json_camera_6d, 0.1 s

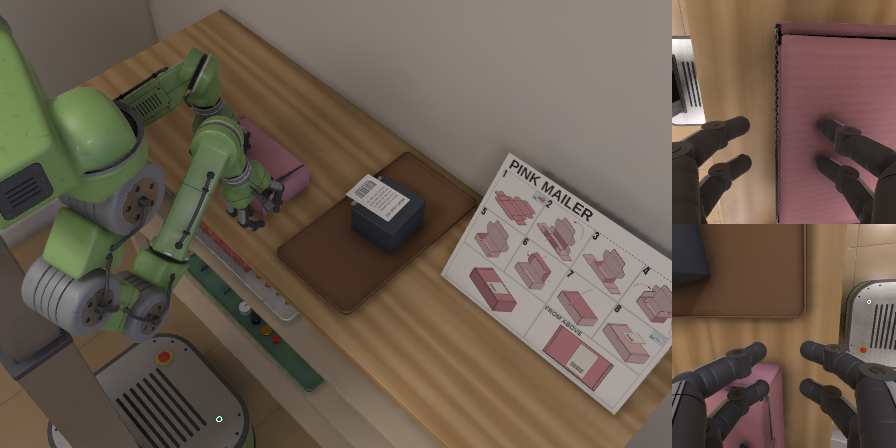R -148 -28 1426, 21 43 88, -71 69 -17, 27, tips 18 -21 146, 18 21 146, -18 21 147, -18 -21 146. L -246 -147 1565, 7 57 82, 73 -59 34, 58, tips 18 37 146, 18 -37 147, -18 -37 147, -18 38 147. Base. Camera 2110, 0 -60 -80
{"right": {"position": [-0.148, -0.028, 1.426], "rotation": [0.678, 0.586, -0.444, -0.705, 0.689, -0.167], "gripper": 0.027, "thumb": [0.018, -0.021, 0.146], "index": [0.018, 0.021, 0.146], "middle": [-0.018, 0.021, 0.147], "ring": [-0.018, -0.021, 0.146]}, "left": {"position": [-0.246, -0.147, 1.565], "rotation": [-0.674, -0.577, 0.461, 0.735, -0.585, 0.343], "gripper": 0.058, "thumb": [0.018, 0.037, 0.146], "index": [0.018, -0.037, 0.147], "middle": [-0.018, -0.037, 0.147], "ring": [-0.018, 0.038, 0.147]}, "base": [0.000, 0.000, 0.000]}

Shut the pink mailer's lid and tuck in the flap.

{"right": {"position": [-0.147, -0.028, 1.427], "rotation": [0.678, 0.586, -0.444, -0.705, 0.689, -0.167], "gripper": 0.027, "thumb": [0.018, -0.022, 0.146], "index": [0.018, 0.021, 0.146], "middle": [-0.018, 0.022, 0.147], "ring": [-0.018, -0.022, 0.147]}, "left": {"position": [-0.247, -0.141, 1.571], "rotation": [-0.674, -0.591, 0.444, 0.739, -0.547, 0.394], "gripper": 0.058, "thumb": [0.018, 0.037, 0.146], "index": [0.018, -0.037, 0.147], "middle": [-0.018, -0.037, 0.147], "ring": [-0.018, 0.038, 0.147]}, "base": [0.000, 0.000, 0.000]}
